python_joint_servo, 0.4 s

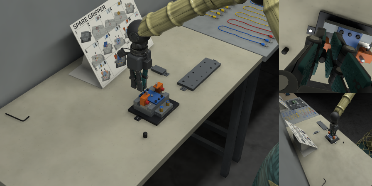R joints 134 7 18 86 -23 -52 11, 845 -139 141, 0 0 -100, 19 -98 0, 11. Torso joints 613. Base. Camera -152 729 1164, 59 -51 -63, -66 -75 0
arm.servo_j([2.331, 0.127, 0.311, 1.504, -0.394, -0.902, 0.187])
arm.gripper.move(0.011)
torso.move(0.613)
base.move(0.000, 0.000, 0.000)

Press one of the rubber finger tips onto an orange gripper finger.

arm.servo_j([2.331, 0.148, 0.294, 1.516, -0.407, -0.895, 0.171])
arm.gripper.move(0.000)
